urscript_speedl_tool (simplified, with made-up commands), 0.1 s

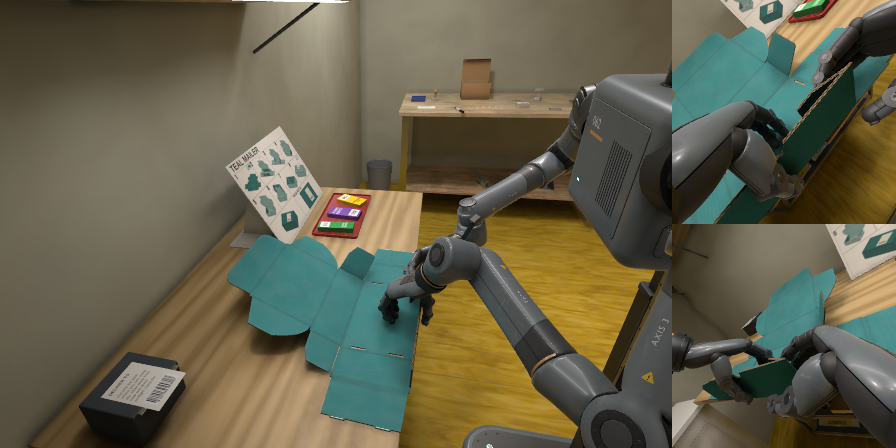R 195 579 735, -26 28 -92, -96 -1 27, 41, tips 17 18 123, 26 76 125, 6 75 125, -15 75 121. L 139 605 648, 11 99 -1, 82 -9 -56, 55, tips 17 -12 123, 27 -87 124, 6 -78 124, -15 -76 121. Base. Camera 1506, -2 49 87, 100 4 0

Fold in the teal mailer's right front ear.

right: speedl(in_tool([-0.046, 0.031, -0.157, -0.13, 0.00, 0.03]), a=5)
right: rq_move(147)
right: set_thumb([0.000, 0.000, 0.000])
right: set_index([0.000, 0.000, 0.000])
right: set_middle([0.000, 0.000, 0.000])
right: set_ring([0.000, 0.000, 0.000])
left: speedl(in_tool([0.000, 0.000, 0.000, 0.00, 0.00, 0.00]), a=5)
left: rq_move(116)
left: set_thumb([0.000, 0.000, 0.000])
left: set_index([0.000, 0.000, 0.000])
left: set_middle([0.000, 0.000, 0.000])
left: set_ring([0.000, 0.000, 0.000])
set_base([0.000, 0.000, 0.00])
